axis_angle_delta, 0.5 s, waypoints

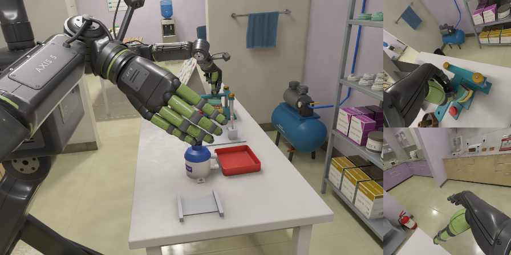R 418 -344 328, 73 18 -66, 24 -97 0, 96, tips 15 -12 123, 21 106 124, 4 106 125, -13 107 122, -28 104 102. L 593 427 121, -1 1 -100, -58 -82 0, 23, tips 22 -27 124, 18 -66 126, 0 -64 125, -10 -40 65, -21 -39 59. Base. Camera 355 -784 497, 9 91 -41, 99 -13 -6

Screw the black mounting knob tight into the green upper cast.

right position: 0.0 0.0 0.0; rotation: 0.74 -0.67 0.04 0.1; thumb: 0.0 0.0 0.0; index: 0.0 0.0 0.0; ring: 0.0 0.0 0.0
left position: 0.0 0.0 0.0; gripper: 0.9; thumb: -0.9 -0.9 -0.2; index: 0.4 1.0 -0.1; middle: 0.6 0.5 -0.2; ring: 0.0 0.0 0.0; little: 0.0 0.0 0.1
base: 0.0 0.0 0.0
